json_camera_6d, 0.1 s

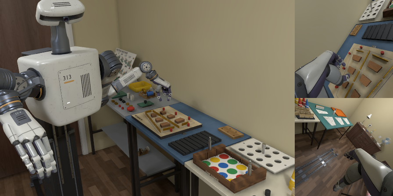R -271 157 731, 5 94 34, 76 18 -62, 96, tips 15 -12 123, 21 106 124, 4 106 125, -13 107 122, -28 104 102. L 101 6 1745, 5 94 33, -100 4 3, 17, tips 15 -24 124, 16 -69 125, 6 -43 74, -10 -40 66, -21 -39 59. Base. Camera 751, -5 -94 -34
{"right": {"position": [-0.271, 0.157, 0.731], "rotation": [0.645, -0.287, 0.708, 0.763, 0.184, -0.620], "gripper": 0.096, "thumb": [0.015, -0.012, 0.123], "index": [0.021, 0.106, 0.124], "middle": [0.004, 0.106, 0.125], "ring": [-0.013, 0.107, 0.122], "little": [-0.028, 0.104, 0.102]}, "left": {"position": [0.101, 0.006, 1.745], "rotation": [-0.016, 0.336, -0.942, -0.999, 0.040, 0.032], "gripper": 0.017, "thumb": [0.015, -0.024, 0.124], "index": [0.016, -0.069, 0.125], "middle": [0.006, -0.043, 0.074], "ring": [-0.010, -0.040, 0.066], "little": [-0.021, -0.039, 0.059]}, "base": [0.000, 0.000, 0.000]}

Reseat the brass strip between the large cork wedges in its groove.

{"done": true}
